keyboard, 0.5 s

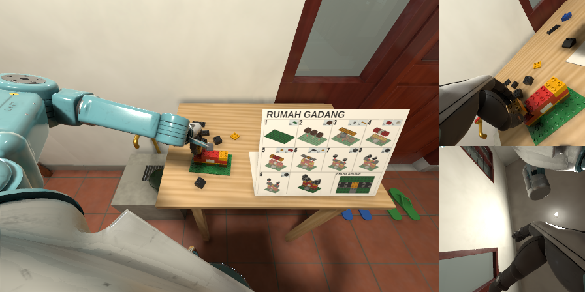R 355 156 70, 24 -38 89, -68 -72 -12, 96, tips 15 -12 123, 21 106 124, 4 106 125. L -82 488 382, 0 100 0, -10 0 -99, 26, tips 15 -27 124, 21 -67 125, 4 -68 125. Base. Head 29 52. Camera 586, 0 78 62, 100 0 0

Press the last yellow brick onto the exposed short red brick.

L> d1 f17 q1 x15
